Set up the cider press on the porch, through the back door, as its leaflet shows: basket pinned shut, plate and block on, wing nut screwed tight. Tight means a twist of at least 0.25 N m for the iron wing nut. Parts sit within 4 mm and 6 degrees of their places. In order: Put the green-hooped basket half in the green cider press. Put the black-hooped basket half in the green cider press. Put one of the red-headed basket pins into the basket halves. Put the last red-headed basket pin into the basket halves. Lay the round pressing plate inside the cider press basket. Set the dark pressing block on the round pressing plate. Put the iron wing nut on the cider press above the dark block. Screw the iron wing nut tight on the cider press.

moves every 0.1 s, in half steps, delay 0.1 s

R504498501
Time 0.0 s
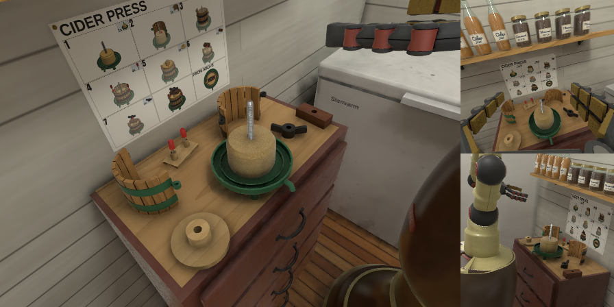C544 R534527321440521578580513558132e629436314

R504500501
R504508501e498512498
R502520502e500526500
R502534502e500540500
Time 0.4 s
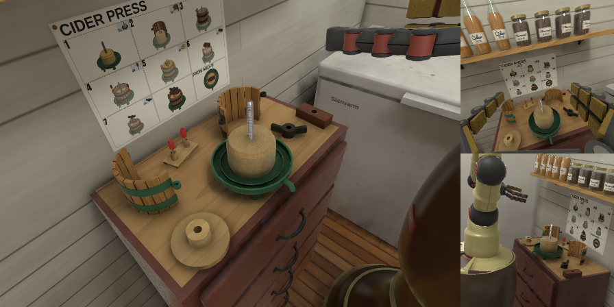C544 R535528321441521578580513558132e629437314

R504544503e496544497
R504552501e491546492
R504552501e491546492
R502546500e496546497
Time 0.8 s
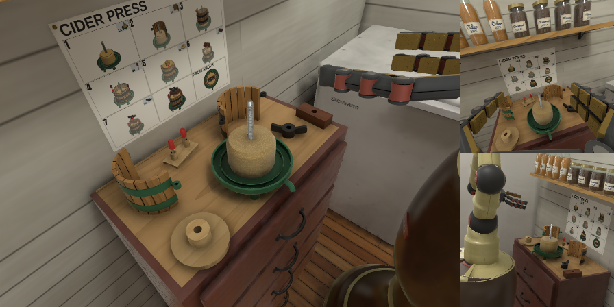C544 R535538321441521578580513558132e629445313

R504540501e500546500
R504540503e500544500
R504538503e500544500
R502540500e498544500
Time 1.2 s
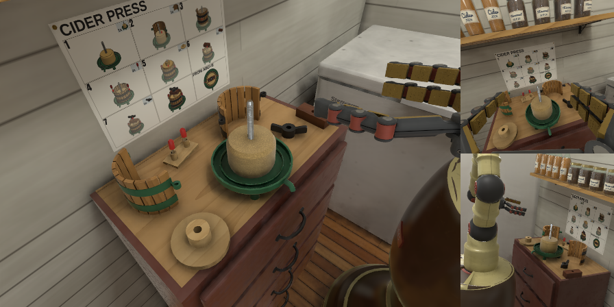C544 R535548321441521578580513558132e628454313

R502542500e498544498
R504544501e496544497
R504538501e500542500
R504536501e502542500
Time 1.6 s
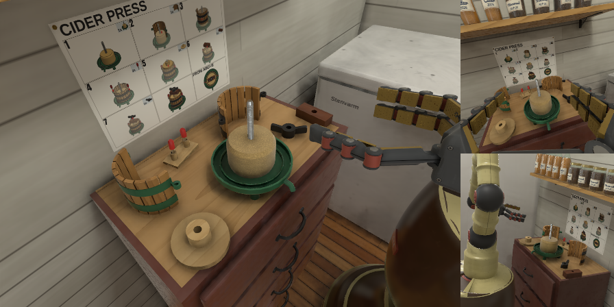C544 R535557321441521578580513558132e628463313

R502538502e500542500
R502540502e498544498
R502540500e498544498
R504540501e500542500
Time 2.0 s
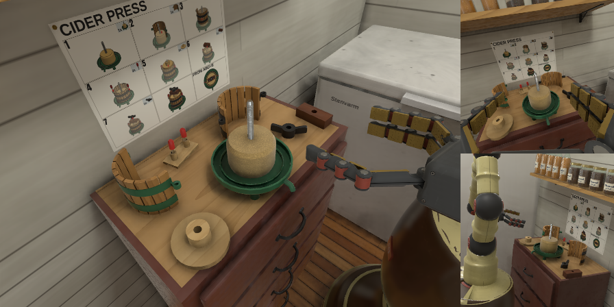C544 R534565321441521578580513558132e628472313

R504534501e504540503
R504522501e509536508
R502508500
hold
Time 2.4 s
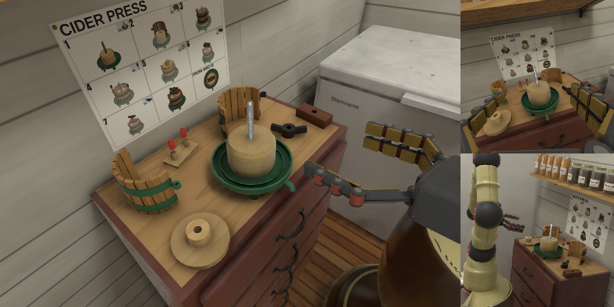C544 R535571321440521578580513558132e629480314

hold
hold
hold
hold
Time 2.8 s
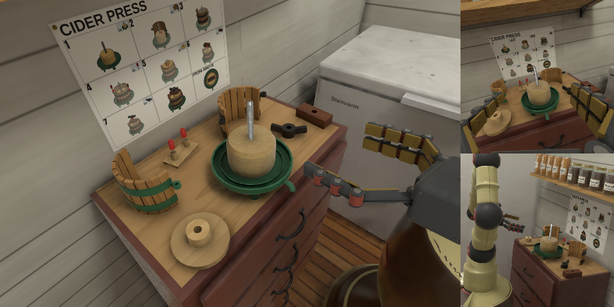C544 R534571321441521578580513558132e629481314

R485498505496502497460
R461500508493504492460
R430500510492502488460
R406498509490496488500
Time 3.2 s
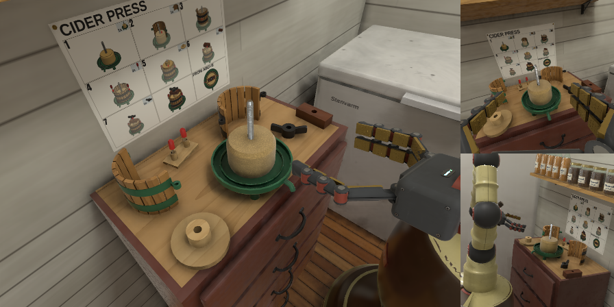C544 R529572322443525578582512556132e628480313

R390494510490490490500
R385494511492486490460
R385494513492484490460
R383494512491480492460
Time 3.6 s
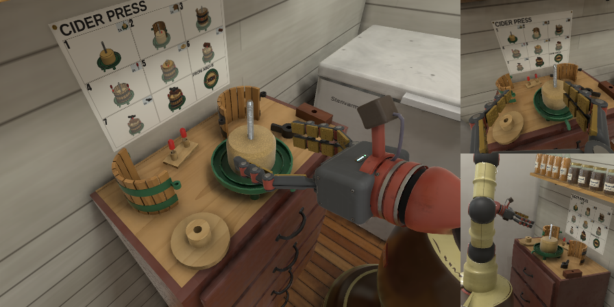C544 R507571324441534573580508560105e620480308

R383494514493478492460
R383494514495476493460
R382494516495472493460
R382496516495470493460
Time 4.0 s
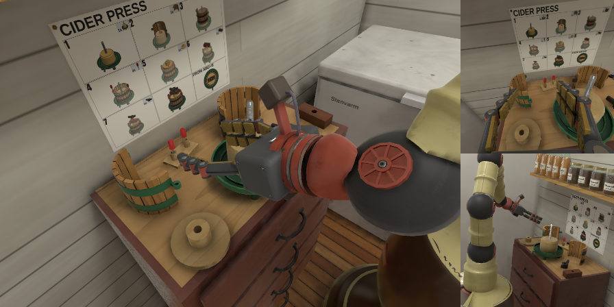C544 R483571327434541563571506570080e610480307

R384496517497468493500
R384500517497464493500
R386508517498460491500
R390516518498458489500
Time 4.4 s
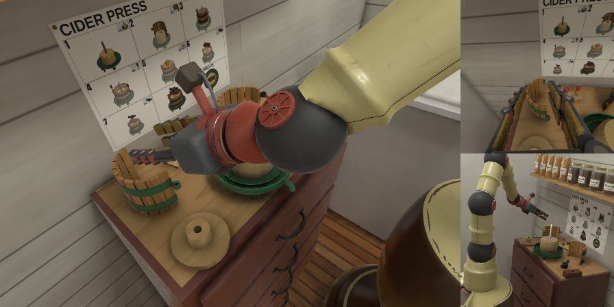C544 R458572330425547547555504584045e598482308

R409532514499458487500
R432544510499460485500
R464546507498472489500
R487536503499484496500
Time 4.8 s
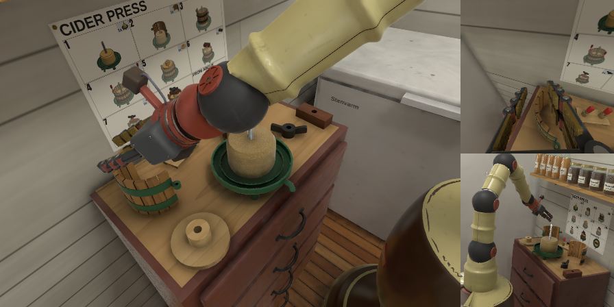C544 R441580333420555526531500595044e586485313

R502520498
R504504499
hold
hold
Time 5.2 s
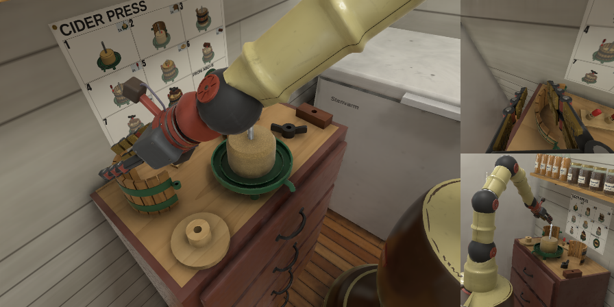C544 R440584333420555522527500596044e584488314

hold
hold
hold
R504492501
R506492501
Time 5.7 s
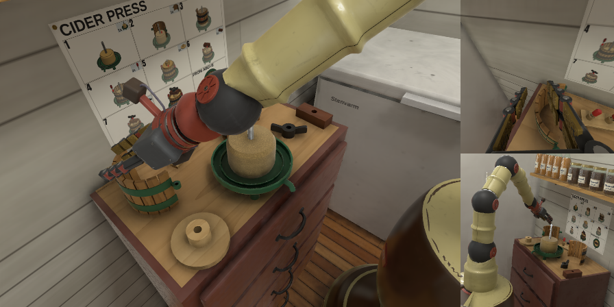C544 R440584333420555522527500596044e584489314

hold
hold
hold
R500512500500498500500
R500530500
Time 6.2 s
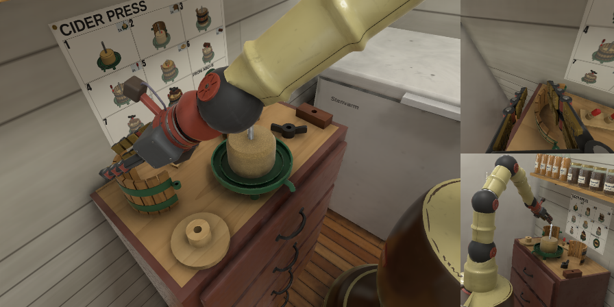C544 R440583333420556522527500596044e584488314

R502544502
R502544502
R504538501
R504532501
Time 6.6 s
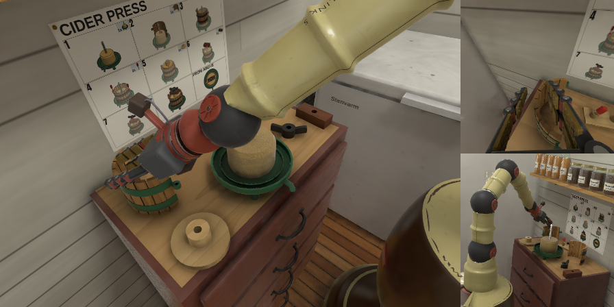C544 R440591333420556521526500597044e582494315

R502514500
hold
hold
R504498501500500498460
